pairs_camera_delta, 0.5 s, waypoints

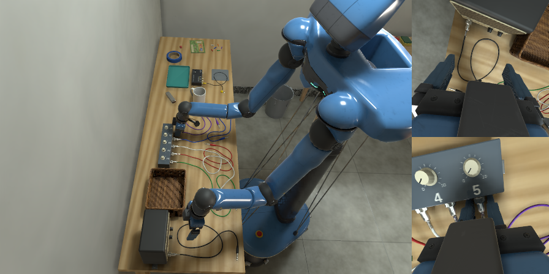R -163 -29 1728, -25 53 81, 2 -83 55, 26. L -67 355 1202, -29 62 73, -15 -78 61, 94. Base. Camera 1373, 5 -62 -78

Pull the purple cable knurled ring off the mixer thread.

R: position x=-1 y=-2 z=+1 rotation rx=-43.6 ry=-1.9 rz=-1.2 | L: position x=+0 y=+0 z=+0 | base forward=+0 left=+0 turn_left=+0.0
